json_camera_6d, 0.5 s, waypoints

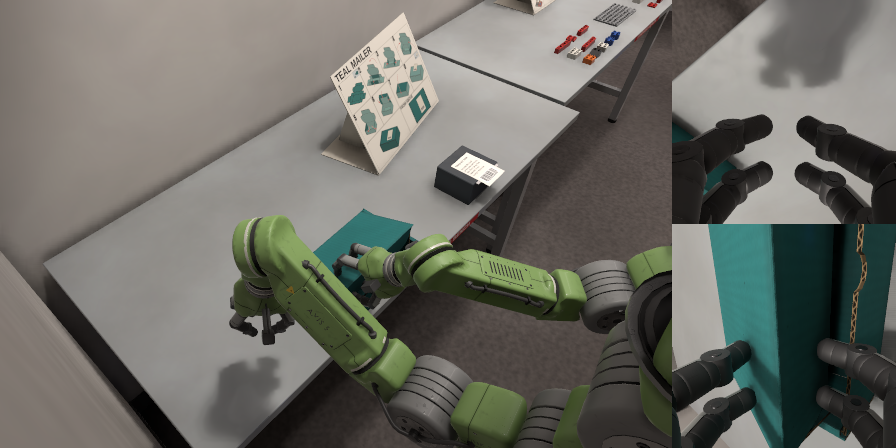R 34 109 972, -47 19 86, 56 82 13, 43, tips 19 -29 146, 18 30 146, -18 30 146, -18 -28 145. L -131 170 849, -15 56 82, -98 3 -20, 15, tips 18 16 146, 18 -16 147, -18 -15 146, -18 16 147. Base. Camera 893, -2 -68 -73
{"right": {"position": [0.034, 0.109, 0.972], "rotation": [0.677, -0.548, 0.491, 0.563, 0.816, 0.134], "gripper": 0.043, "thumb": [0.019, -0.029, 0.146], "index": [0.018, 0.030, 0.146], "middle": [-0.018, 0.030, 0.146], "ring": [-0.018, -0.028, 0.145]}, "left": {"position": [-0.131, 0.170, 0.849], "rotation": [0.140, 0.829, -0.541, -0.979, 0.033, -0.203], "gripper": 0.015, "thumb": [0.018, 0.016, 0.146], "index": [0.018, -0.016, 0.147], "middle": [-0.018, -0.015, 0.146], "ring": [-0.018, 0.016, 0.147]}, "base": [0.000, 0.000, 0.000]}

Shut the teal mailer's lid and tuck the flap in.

{"right": {"position": [0.043, 0.114, 0.965], "rotation": [0.679, -0.546, 0.491, 0.676, 0.726, -0.128], "gripper": 0.044, "thumb": [0.019, -0.030, 0.146], "index": [0.018, 0.031, 0.146], "middle": [-0.018, 0.032, 0.146], "ring": [-0.018, -0.030, 0.146]}, "left": {"position": [-0.131, 0.170, 0.850], "rotation": [0.140, 0.829, -0.541, -0.978, 0.032, -0.204], "gripper": 0.015, "thumb": [0.018, 0.015, 0.146], "index": [0.018, -0.016, 0.147], "middle": [-0.018, -0.015, 0.146], "ring": [-0.018, 0.015, 0.146]}, "base": [0.000, 0.000, 0.000]}
